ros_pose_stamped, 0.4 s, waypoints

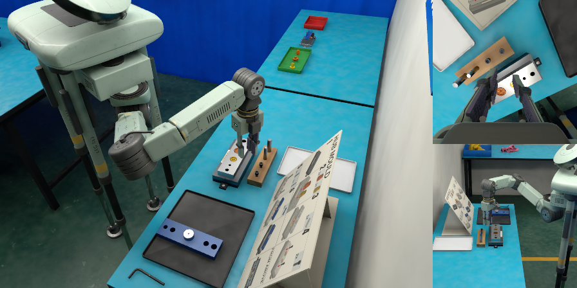R 588 187 907, 0 0 -100, -18 -98 0, 30. Base. Camera 1137 -389 1620, -59 48 -65, 66 75 -4
pose: {position: {x: 0.5878, y: 0.1865, z: 0.9069}, orientation: {x: 0.996, y: -0.089, z: -0.002, w: 0.000}}
gripper: {position: 0.0299}
base: {forward: 0.0000, left: 0.0000, turn_left: 0.000}

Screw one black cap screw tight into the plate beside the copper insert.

pose: {position: {x: 0.6275, y: 0.1853, z: 0.9043}, orientation: {x: 0.980, y: 0.198, z: 0.001, w: 0.002}}
base: {forward: 0.0001, left: 0.0000, turn_left: 0.000}
